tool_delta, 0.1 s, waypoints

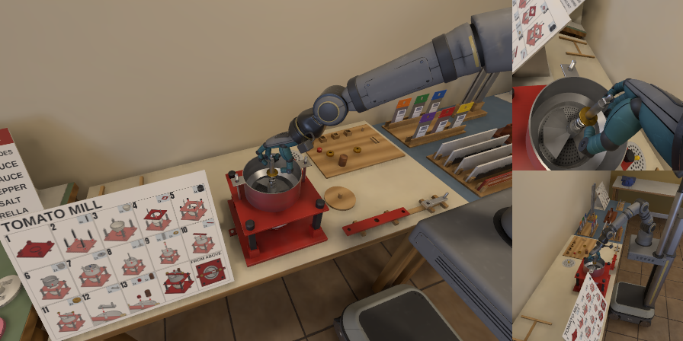R 19 417 450, -12 98 -16, -81 0 58, 25, tips 13 13 90, 13 65 92, 5 37 61. Base. Camera 1409, -4 68 73, 100 6 0

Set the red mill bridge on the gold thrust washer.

R481478450498495517501t500500500i500500500m500500501 B500500500
